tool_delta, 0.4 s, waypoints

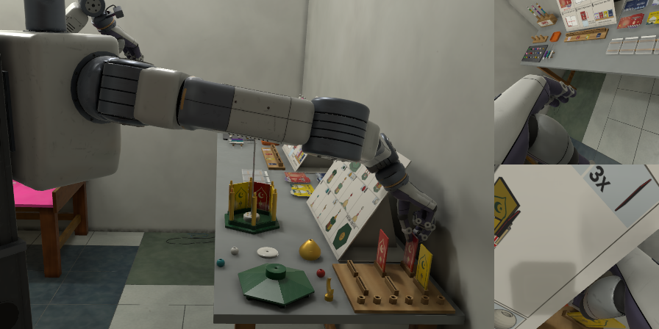R 403 438 1010, 1 99 -11, 100 0 6, 0, tips 15 41 124, 24 54 125, 6 54 125, -10 40 59, -21 40 54. L -372 124 1497, 0 100 0, -63 0 -77, 96, tips 15 12 123, 21 -106 124, 4 -106 125, -13 -107 122, -28 -104 102. Base. Camera 528, 1 27 96, 100 -4 0

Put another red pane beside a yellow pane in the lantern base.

R492497444498500487500t502517493i498491496m500492495r500501497l500501498 L500500500 B500500500
